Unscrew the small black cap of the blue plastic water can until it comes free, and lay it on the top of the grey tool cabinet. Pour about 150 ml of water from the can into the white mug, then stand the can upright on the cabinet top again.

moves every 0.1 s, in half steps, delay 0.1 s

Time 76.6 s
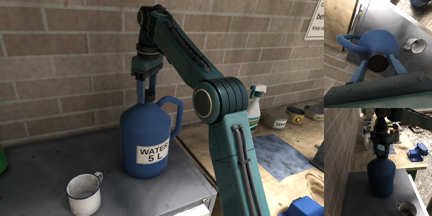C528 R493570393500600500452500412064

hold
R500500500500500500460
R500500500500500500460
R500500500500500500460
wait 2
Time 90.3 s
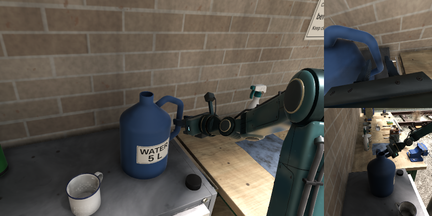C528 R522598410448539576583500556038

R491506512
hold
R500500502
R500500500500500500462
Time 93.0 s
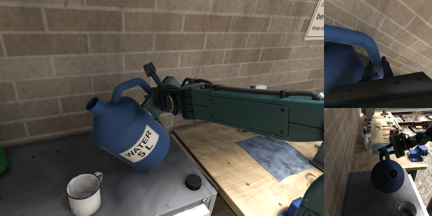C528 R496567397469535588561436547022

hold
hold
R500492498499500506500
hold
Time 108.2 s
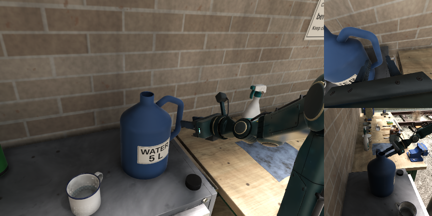C528 R529593400448539576583500556044

hold
hold
hold
hold
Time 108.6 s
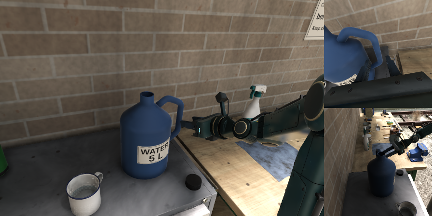C528 R529593400448539576583500556044

hold
hold
hold
hold
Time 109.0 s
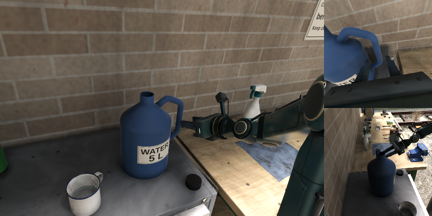C528 R529593400448539576583500556044

hold
hold
hold
hold
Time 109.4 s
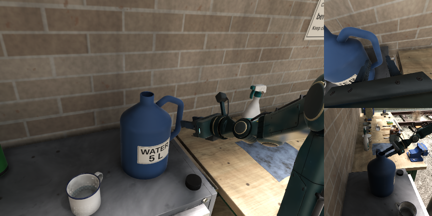C528 R529593400448539576583500556044

done
